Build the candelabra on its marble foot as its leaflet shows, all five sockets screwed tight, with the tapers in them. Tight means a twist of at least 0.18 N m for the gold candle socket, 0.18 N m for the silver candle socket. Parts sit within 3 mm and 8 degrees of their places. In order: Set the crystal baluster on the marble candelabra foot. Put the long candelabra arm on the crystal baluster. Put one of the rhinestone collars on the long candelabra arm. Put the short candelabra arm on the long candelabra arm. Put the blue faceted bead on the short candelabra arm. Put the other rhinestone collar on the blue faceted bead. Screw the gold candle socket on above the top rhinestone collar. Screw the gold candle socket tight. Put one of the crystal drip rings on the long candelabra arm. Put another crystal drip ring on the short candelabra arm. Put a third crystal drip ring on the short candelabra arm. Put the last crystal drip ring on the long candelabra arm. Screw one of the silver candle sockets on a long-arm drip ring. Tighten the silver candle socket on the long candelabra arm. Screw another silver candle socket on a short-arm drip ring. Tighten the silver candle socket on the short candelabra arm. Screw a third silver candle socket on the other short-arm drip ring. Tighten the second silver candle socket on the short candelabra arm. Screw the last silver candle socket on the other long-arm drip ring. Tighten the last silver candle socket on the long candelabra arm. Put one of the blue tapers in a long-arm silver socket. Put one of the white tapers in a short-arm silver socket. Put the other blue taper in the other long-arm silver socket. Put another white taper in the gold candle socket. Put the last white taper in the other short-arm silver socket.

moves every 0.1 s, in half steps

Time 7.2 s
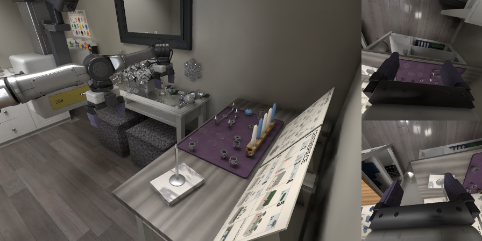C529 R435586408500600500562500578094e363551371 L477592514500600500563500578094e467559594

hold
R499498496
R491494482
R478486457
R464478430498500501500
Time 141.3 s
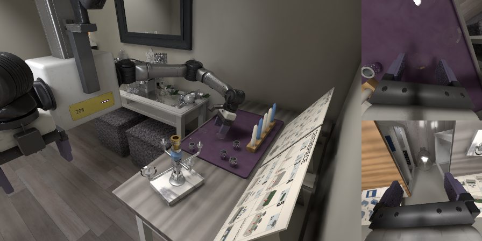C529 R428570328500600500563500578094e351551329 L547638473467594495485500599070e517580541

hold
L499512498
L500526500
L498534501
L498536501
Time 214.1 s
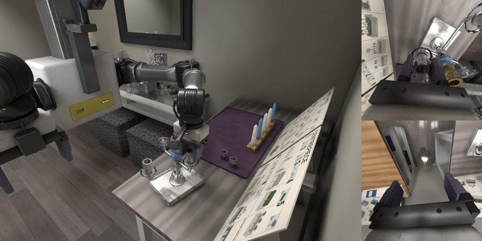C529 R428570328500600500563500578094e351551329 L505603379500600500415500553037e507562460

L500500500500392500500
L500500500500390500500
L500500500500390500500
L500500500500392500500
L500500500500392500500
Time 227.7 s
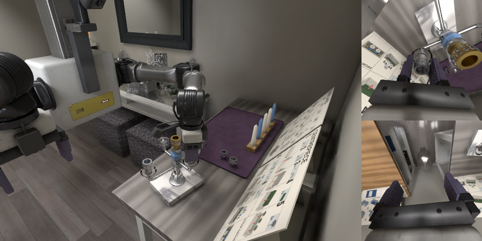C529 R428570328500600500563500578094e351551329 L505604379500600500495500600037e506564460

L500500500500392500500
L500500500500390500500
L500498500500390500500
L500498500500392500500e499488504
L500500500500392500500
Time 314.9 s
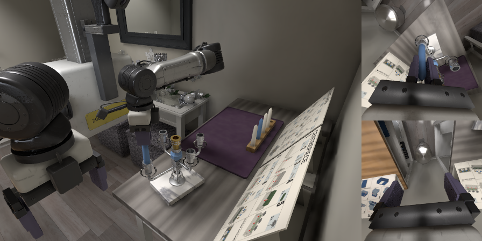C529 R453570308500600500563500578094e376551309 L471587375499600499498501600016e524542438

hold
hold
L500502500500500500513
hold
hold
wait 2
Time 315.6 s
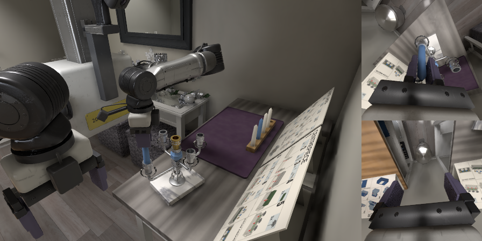C529 R453570308500600500563500578094e376551309 L471589375499600499498501600026e524543438

hold
hold
hold
L500476500
L501454502
L508438504
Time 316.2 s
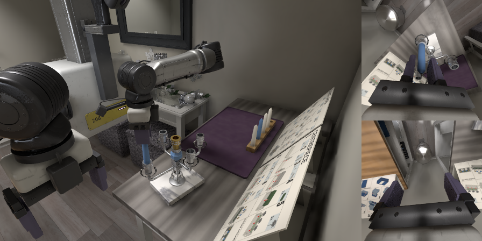C529 R453570308500600500563500578094e376551309 L471585375499600499498501600029e524540438

L520434508
L550442520
L580458533500502500506e533486561
L595468538
L595470540502504499500
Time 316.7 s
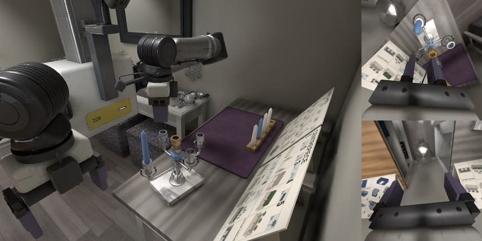C529 R453570308500600500563500578094e376551309 L484570380499600499499501600029e530536451

L593472541
L594476542500502500500
L594486549499502498500
L590498555499504498500e527512573
L587508558
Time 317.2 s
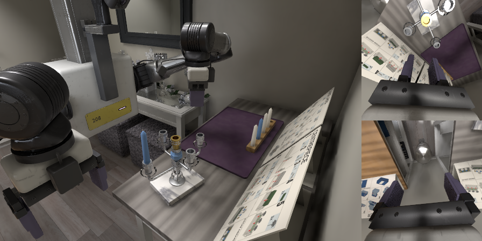C529 R453570308500600500563500578094e376551309 L512565394499600499502501600035e538538470

L584516561502502499500
L581524564502504499500
L580528567
L576530568500502500500
L574532569500502500500e508526576
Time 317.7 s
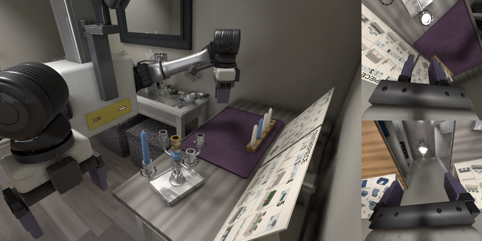C529 R453570308500600500563500578094e376551309 L535571412499600499504501600035e544547490

L574536569e504526575
L573536567500502500500e501528568
L573536567502504499500e498530565
L574536569501504497500e495530563
L574538569e493526558
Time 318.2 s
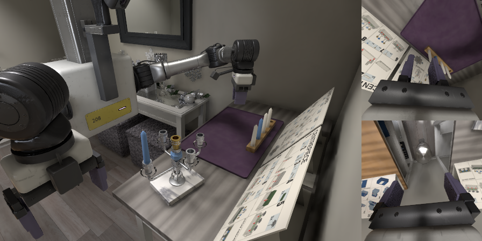C529 R453570308500600500563500578094e376551309 L553580429499600500507500600035e544555509

L573536567500502500500
L572536570
L572536570500502500500
L574536569499504498500
L573536567
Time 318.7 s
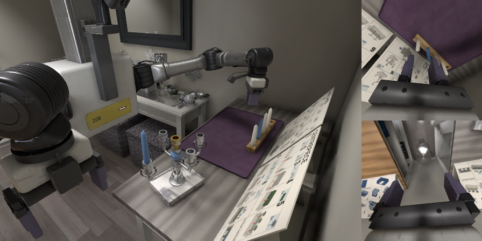C529 R453570308500600500563500578094e376551309 L575591449500600499510501599035e541562522

L573536567502502499500
L574536569502502499500
L574536569499502498500e492508520
L574536569499502498500
L573536567499504498500
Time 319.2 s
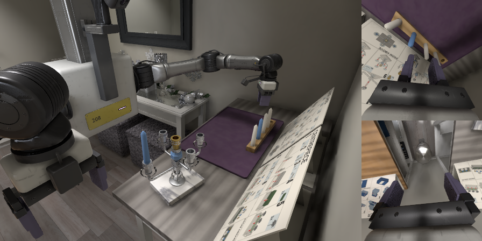C529 R453570308500600500563500578094e376551309 L596601468500600500512500599035e540565528

L571536566
L567532561502502499500
L558528554502502499500
L540520534
L524510519
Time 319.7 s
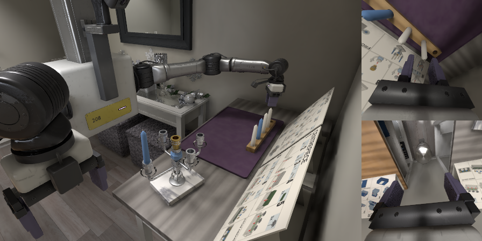C529 R453570308500600500563500578094e376551309 L612609484500600500514500599035e541568525

L513504508
L508502504
hold
hold
hold
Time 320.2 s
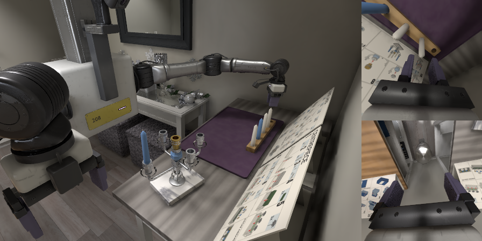C529 R453570308500600500563500578094e376551309 L614610485500600500514500599035e542568523

L499522498
L500546500
L500560500
L500560500
L500548500
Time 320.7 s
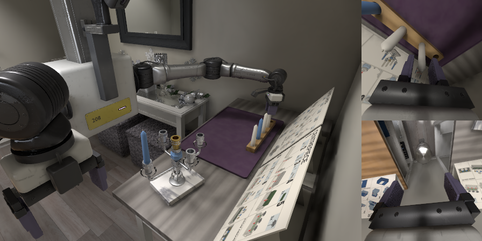C529 R453570308500600500563500578094e376551309 L614623485500600500514500599035e542573523

L500532500
L500516500
hold
hold
L500500500500500500478
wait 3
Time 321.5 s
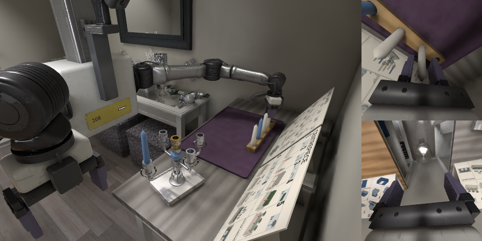C529 R453570308500600500563500578094e376551309 L614626485500600500514500599035e542574523

hold
hold
hold
hold
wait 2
L500480500500500500505
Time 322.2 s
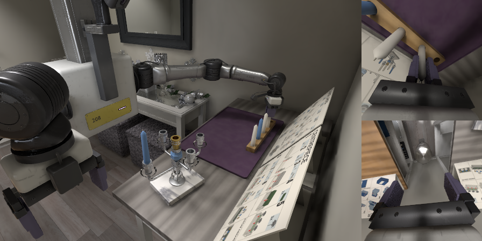C529 R453570308500600500563500578094e376551309 L614626485500600500514500599016e542574523

L499460498
L500444487
L496436472500502500500e505470485
L492428450
L489424436500502500500
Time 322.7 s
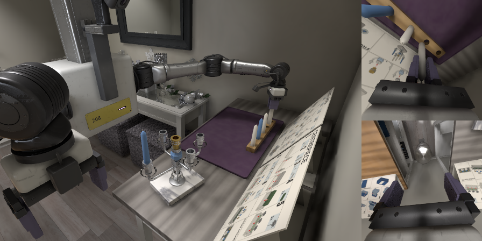C529 R453570308500600500563500578094e376551309 L613611479500600500515500599016e542568521

L488424432
L488424432500502500500
L489422429
L489422429500502500500
L487424430
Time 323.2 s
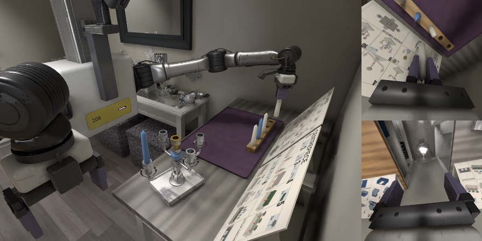C529 R453570308500600500563500578094e376551309 L609590460500600500517500599016e545559508

L486424431500502500500
L479428429
L469436426500502500500
L452452426500504500500
L436466430500504500500
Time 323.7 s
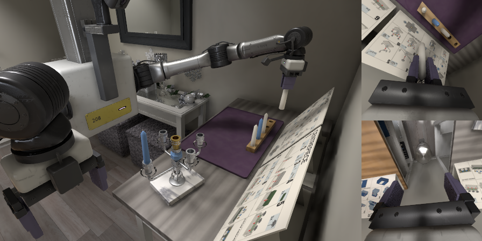C529 R453570308500600500563500578094e376551309 L602572440501600500519500598016e545550494

L425478434500504500500e494476496
L419486436501504502500e491470499
L416492439
L413498442499504503500
L410504445
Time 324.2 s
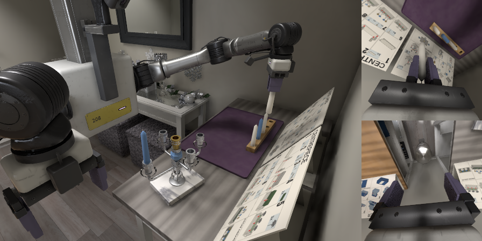C529 R453570308500600500563500578094e376551309 L579568423501600500523500597016e543546493

L411506447500504500500
L410506445
L410506445499504503500
L410508445499504503500
L412508445e495488462
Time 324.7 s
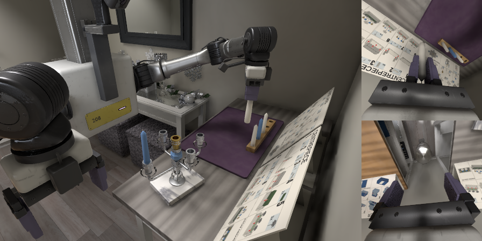C529 R453570308500600500563500578094e376551309 L555570408500600500526500597016e543545486

L412506445500504500500
L411504447
L411506447501504502500
L410506445
L412506445498504501500
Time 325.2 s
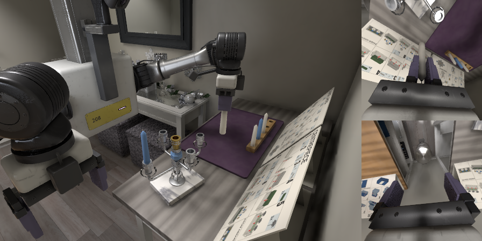C529 R453570308500600500563500578094e376551309 L530571394500600500529499596016e540542473

L413506447e479484442
L413506449500504500500
L418504451
L434504460
L456502471500502500500
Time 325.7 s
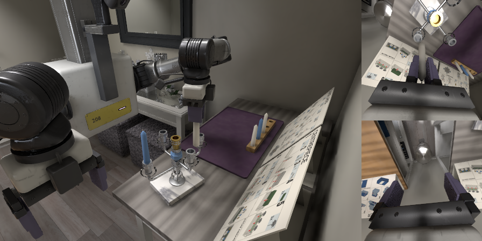C529 R453570308500600500563500578094e376551309 L508573380501600500531500595016e534539457

L478502487
hold
hold
hold
hold
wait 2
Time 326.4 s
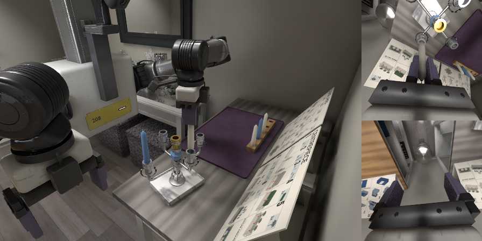C529 R453570308500600500563500578094e376551309 L505573379501600500532500595016e533539454

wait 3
L500508500499500503500
L497518499
L497520499
L499516498
L500514500
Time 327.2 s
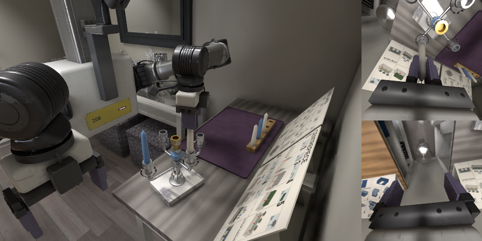C529 R453570308500600500563500578094e376551309 L505577378500600500532500595016e534542454

L500514500
L500514500
L500514500
L500514500
L500514500
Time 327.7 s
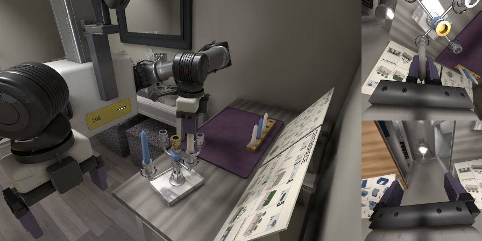C529 R453570308500600500563500578094e376551309 L505581378500600500532500595016e535544454

L500508500
L500502500
hold
hold
L500500500500500500513
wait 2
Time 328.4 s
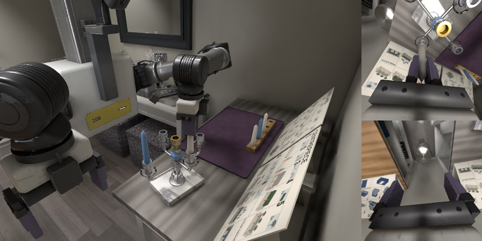C529 R453570308500600500563500578094e376551309 L505582378500600500532500595021e535544454

hold
hold
hold
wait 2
L500478500
L503454501
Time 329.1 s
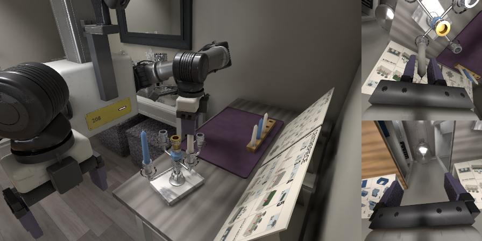C529 R453570308500600500563500578094e376551309 L505580379500600500532500595029e535543454

L510436503
L520430508500502500500e491464512
L549436518500504500500e499470528
L579450529500508500506
L595462538500508500500e513488548
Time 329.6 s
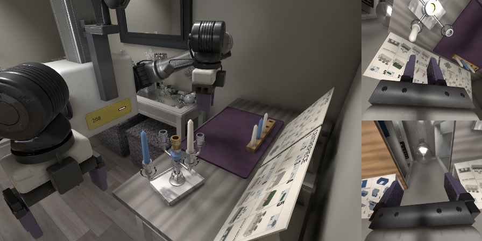C529 R453570308500600500563500578094e376551309 L518562383499600499536501593029e534536460

L594472542500508500500e511482553
L591490552500508500500e515494558
L588510560499508498500e523512562
L581526566499508498500e525526570
L574538569502510499500e523532570
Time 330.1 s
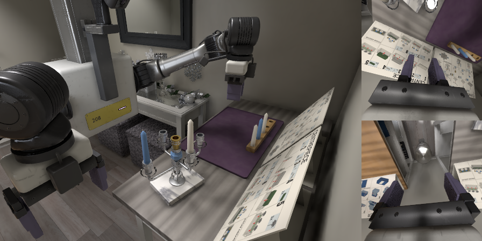C529 R453570308500600500563500578094e376551309 L542564399500600499543501590035e539537477

L568548571502510499500e521536569
L564552570500508500500e518536568
L562556571500506500500
L560558572500508500500
L558558571500508500500
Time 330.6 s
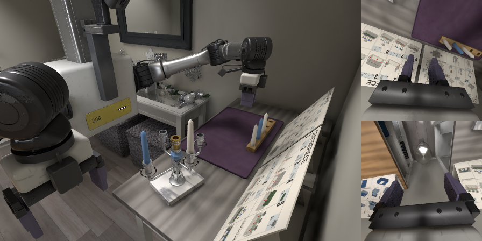C529 R453570308500600500563500578094e376551309 L559579418499600499550501586035e544548496

L558556571500508500500
L558558571502508499500
L558558572502506499500
L558558572500506500500e494524553
L559558570499508498500
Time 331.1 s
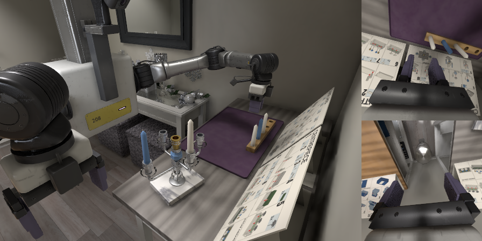C529 R453570308500600500563500578094e376551309 L575595438499600500556501583035e544557512

L559556570499508498500
L557556569500508500500
L554554566500506500500
L546546558502506499500
L531532540
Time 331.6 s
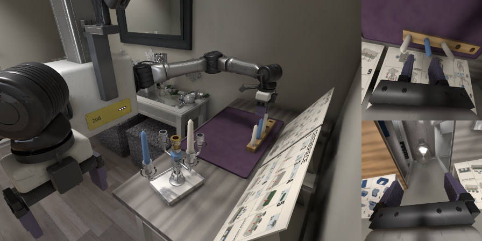C529 R453570308500600500563500578094e376551309 L590609455499600500562500579035e542564521

L519520523500502500500
L511510513
L506504506
hold
L500500500
hold
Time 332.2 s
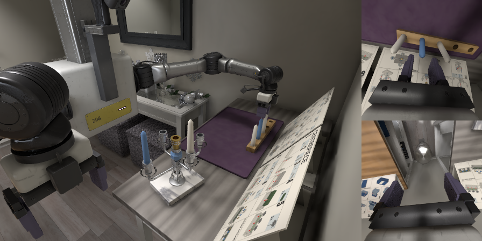C529 R453570308500600500563500578094e376551309 L592611458499600500562501578035e542566522

hold
L500524500
L500546500
L498560501
L500560500
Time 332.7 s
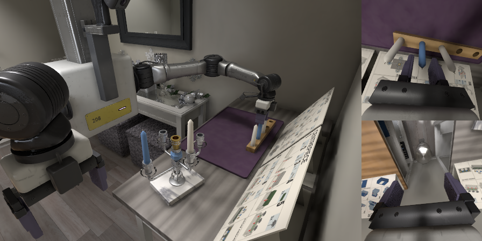C529 R453570308500600500563500578094e376551309 L592619458499600500562501578035e542569522

L500548500
L500532500
L500516500
hold
hold
L500498500499502498478
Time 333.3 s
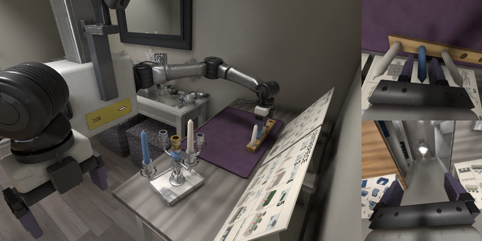C529 R453570308500600500563500578094e376551309 L592627458499600500562500578035e542571522

hold
L500500500500500500500
hold
hold
hold
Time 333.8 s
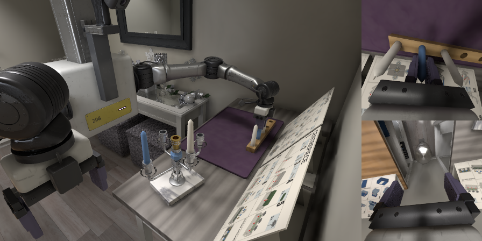C529 R453570308500600500563500578094e376551309 L592627458500600500562500578017e542571522

hold
hold
L500482500500500500495
L497462499
L483448493
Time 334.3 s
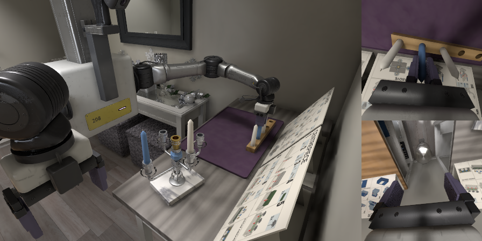C529 R453570308500600500563500578094e376551309 L591621458500600500562500578016e542570523

L465444485500502500500
L440444475501504502500
L423448470501506502500
L416450469
L416448467500504500500
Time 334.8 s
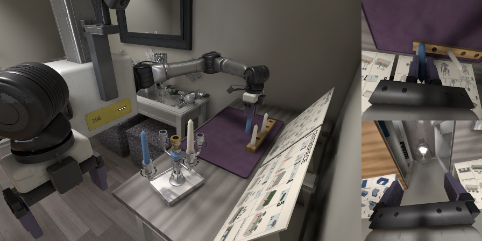C529 R453570308500600500563500578094e376551309 L575608451500600500565500576016e541566525

L416448467500506500500e498476501
L416448467499506503500e501474491
L414450467499504503500e503476484
L414450467501504502500
L416448467501506502500
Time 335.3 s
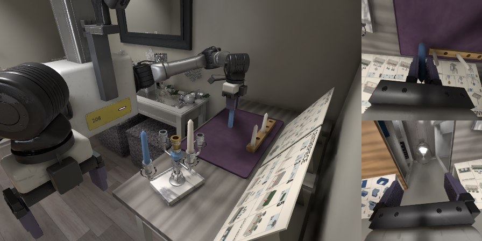C529 R453570308500600500563500578094e376551309 L549592442500600500569500573016e541559523

L417448464501506502500
L417454458500506500500
L418460449500506500500e509466443
L424468436501506502500e508460429
L429474428501506502500
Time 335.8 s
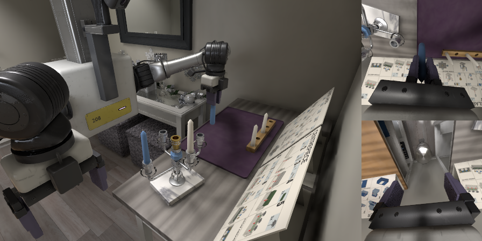C529 R453570308500600500563500578094e376551309 L528581428500600500573500569016e543551509

L435484421
L444490422498504501500
L460496436498504501500
L473498455
L487500477500502500500
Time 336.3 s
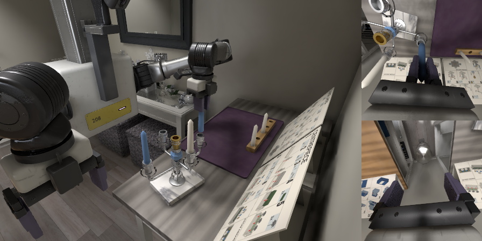C529 R453570308500600500563500578094e376551309 L516579411500600500575500567016e543546488

hold
L500500500
hold
hold
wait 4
L501510502
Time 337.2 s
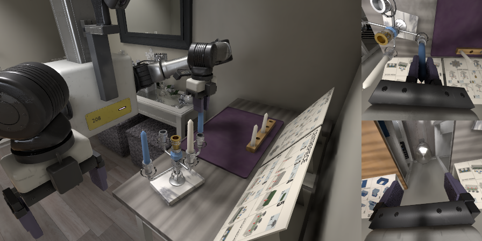C529 R453570308500600500563500578094e376551309 L516580411500600500575500566016e543546487

L501520502501500502500e502504506
L500522500
L500516500
L500516500
L500516500
